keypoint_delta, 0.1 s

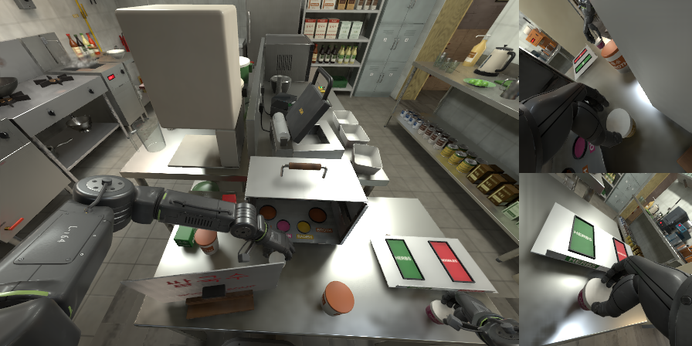R 510 621 104, 1 100 1, 56 -2 83, 35, tips 12 14 105, 17 62 104, 4 62 104, -10 63 102, -23 65 92. L 56 594 240, 0 100 0, -100 0 6, 50, tips 13 -8 105, 18 -70 106, 3 -70 106, -11 -70 102, -23 -72 92. Base. Camera 672, 0 70 72, 100 0 0

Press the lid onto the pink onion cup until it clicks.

R501501501503500503498500495t501503499i500500501m500502501r500501500l500500500 L502500501494500500503501500t500500500i500500500m500500500r500499500l500500500 B500500500
